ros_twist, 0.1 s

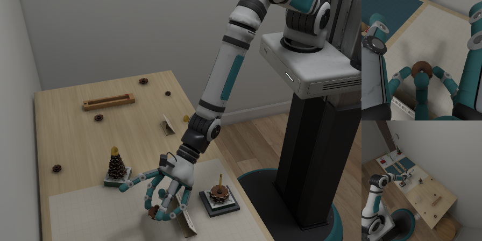R 672 433 82, 64 46 -62, -6 -77 -64, 82, tips 0 -96 145, 104 -33 136, 18 24 147, 12 -17 94, -28 -9 147. Base. Camera 785 1111 891, -20 -77 -60, -97 25 0

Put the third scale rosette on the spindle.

twist: {linear: {x: -0.182, y: -0.027, z: 0.111}, angular: {x: 0.00, y: -0.03, z: 0.25}}
gripper: {position: 0.081}
thumb: {thumb_x: 0.000, thumb_y: 0.000, thumb_z: 0.000}
index: {index_x: 0.000, index_y: 0.000, index_z: 0.000}
middle: {middle_x: 0.000, middle_y: 0.000, middle_z: 0.000}
ring: {ring_x: 0.000, ring_y: 0.000, ring_z: 0.000}
little: {little_x: 0.000, little_y: 0.000, little_z: 0.000}
cmd_vel: {linear: {x: 0.000, y: 0.000}, angular: {z: 0.00}}
